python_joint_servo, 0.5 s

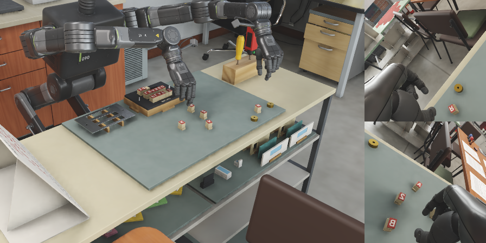R joints 126 3 -104 83 76 -80 92, 594 59 81, -1 0 -100, 98 -18 -1, 15, tips 15 26 124, 15 68 125, 6 43 74, -10 41 65, -21 39 59. L joints 123 33 -96 44 103 -66 -9, 747 295 165, 1 0 -100, -94 35 -1, 15, tips 15 -26 124, 15 -68 125, 6 -43 74, -10 -41 66, -22 -39 59. Torso joints 123. Base. Camera 1498 -897 793, -59 62 -52, 70 71 4
right.servo_j([2.207, 0.059, -1.813, 1.450, 1.322, -1.402, 1.607])
right.gripper.move(0.015)
right.move_thumb(0.015, 0.026, 0.124)
right.move_index(0.015, 0.068, 0.125)
right.move_middle(0.006, 0.043, 0.074)
right.move_ring(-0.010, 0.041, 0.065)
right.move_little(-0.021, 0.039, 0.059)
left.servo_j([2.144, 0.571, -1.669, 0.770, 1.802, -1.157, -0.160])
left.gripper.move(0.015)
left.move_thumb(0.015, -0.026, 0.124)
left.move_index(0.015, -0.068, 0.125)
left.move_middle(0.006, -0.043, 0.074)
left.move_ring(-0.010, -0.041, 0.066)
left.move_little(-0.022, -0.039, 0.059)
torso.move(0.123)
base.move(0.000, 0.000, 0.000)

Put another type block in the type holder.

right.servo_j([1.984, -0.140, -1.672, 0.837, 1.137, -1.382, 1.310])
right.gripper.move(0.014)
right.move_index(0.015, 0.067, 0.125)
right.move_ring(-0.010, 0.041, 0.066)
left.servo_j([2.141, 0.571, -1.670, 0.772, 1.802, -1.155, -0.159])
left.move_index(0.015, -0.067, 0.125)
left.move_little(-0.021, -0.039, 0.058)
torso.move(0.124)
